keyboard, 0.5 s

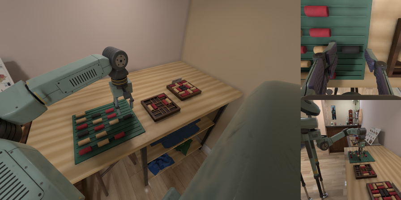R -125 399 412, 0 100 1, 87 0 49, 54. Base. Camera 474, 0 65 76, 100 0 0

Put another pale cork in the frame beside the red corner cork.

> a48 f13 s39
